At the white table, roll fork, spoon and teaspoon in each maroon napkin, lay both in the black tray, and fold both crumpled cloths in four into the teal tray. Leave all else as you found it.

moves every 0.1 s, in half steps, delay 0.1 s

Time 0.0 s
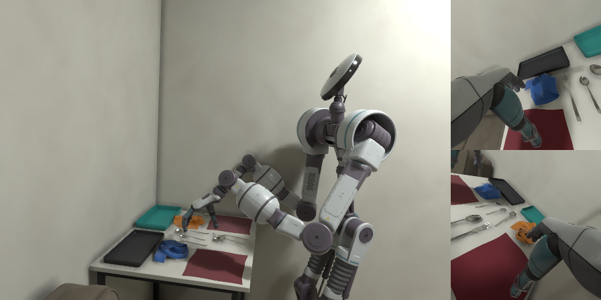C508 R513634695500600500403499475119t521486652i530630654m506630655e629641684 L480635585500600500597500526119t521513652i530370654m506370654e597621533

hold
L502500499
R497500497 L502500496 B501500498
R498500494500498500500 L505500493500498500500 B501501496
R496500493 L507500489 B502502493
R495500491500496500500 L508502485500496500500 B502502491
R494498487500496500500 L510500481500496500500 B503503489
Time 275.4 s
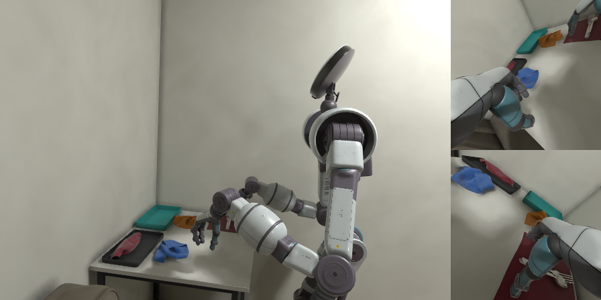C508 R514663666499600500401499515119t521486652i530629654m506631655e652637661 L489640554500600500573500432048t521476653i530408654m506407654e593624472

hold
hold
R500508500
R501516502
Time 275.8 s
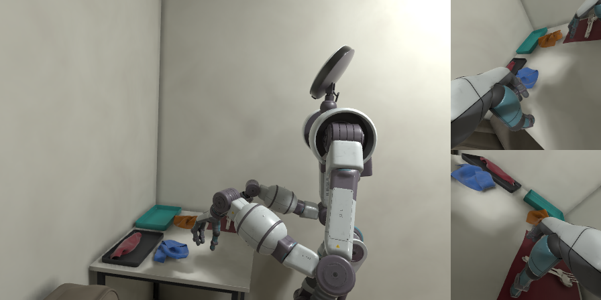C508 R514664665498600500401498514119t521486652i530629654m506631655e652638661 L489640554500600500573500432048t521476653i530408654m506407654e593624472

R503524500
R500524500
R499516498
hold
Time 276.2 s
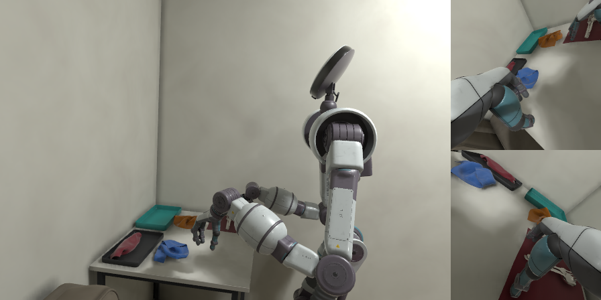C508 R514669665498600500401498514119t521486652i530629654m506631655e653637660 L489640554500600500573500432048t521476653i530408654m506407654e593624472

R500502500
hold
hold
R500504500
hold
R500506500
Rm500499500
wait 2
R499504496
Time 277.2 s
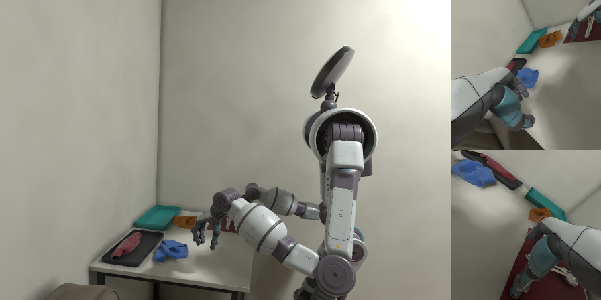C508 R514669665498600500401498514119t521486652i530629654m506631654e653637660 L489640554500600500573500432048t521476653i530408654m506407654e593624472

R498504491
R498504488
R498504486
R496504474t502501501m501499501e498498510
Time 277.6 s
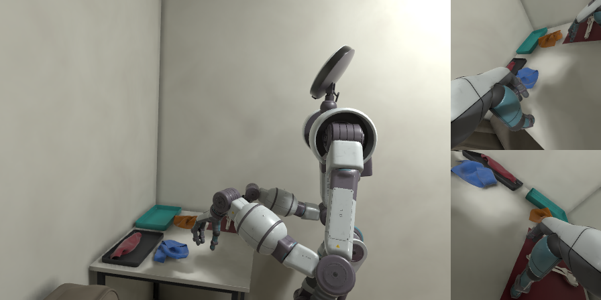C508 R514669663498600501401498514119t520486652i530629654m505630654e653638658 L489640554500600500573500432048t521476653i530408654m506407654e593624472

R494504465e497496524
R495504460e495498512
R496504459
R496504459t502501500m501499500
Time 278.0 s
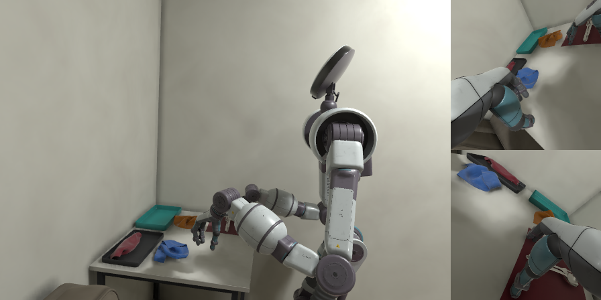C508 R513669656498600501401498515119t521486652i530629654m506630655e652638660 L489640554500600500573500432048t521476653i530408654m506407654e593623472

R496504461e492502497
R496504474e495500510
Rt501501500
Rt500500499
